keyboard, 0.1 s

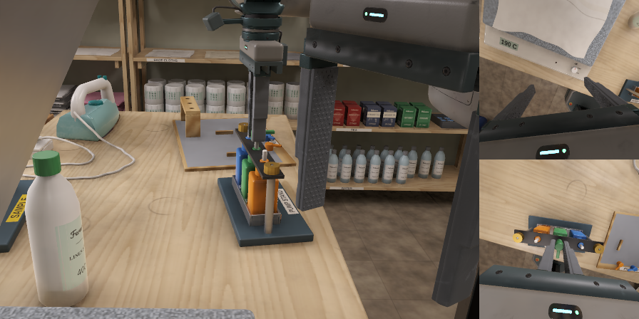R 38 258 804, 0 100 0, -19 0 98, 21. L 101 169 297, 0 100 0, -51 0 86, 128. Base. Camera 1278, 1 36 93, 100 -3 0

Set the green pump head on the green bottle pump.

R> f1 x10
